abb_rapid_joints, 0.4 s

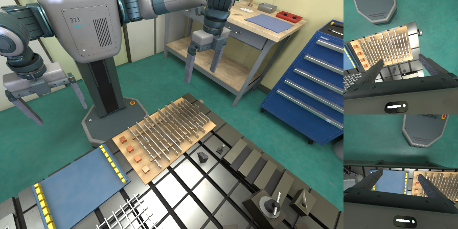R joints 102 52 -85 128 -75 97 -103, 464 -240 230, 0 0 -100, 0 100 0, 128. L joints 113 43 -96 97 -72 98 -126, 604 260 299, 0 0 -100, 0 100 0, 128. Torso joints 584. Base. Camera 941 -157 662, -48 42 -77, 58 81 8
T_ROB_R: MoveAbsJ [101.8,52.1,-84.7,127.6,-75.4,96.9,-103.2], vmax, fine, tool0;
T_ROB_R: g_MoveTo 128.0;
T_ROB_L: MoveAbsJ [112.8,43.4,-95.9,97.0,-72.5,97.6,-126.0], vmax, fine, tool0;
T_ROB_L: g_MoveTo 128.0;
Set_torso [584.1];
Set_base [0.0,0.0,0.0];

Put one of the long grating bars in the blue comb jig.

T_ROB_R: MoveAbsJ [102.0,51.5,-84.8,127.6,-75.2,97.1,-102.7], vmax, fine, tool0;
T_ROB_L: MoveAbsJ [112.7,43.8,-95.9,97.1,-72.5,97.6,-126.4], vmax, fine, tool0;
Set_base [-0.5,8.7,1.5];
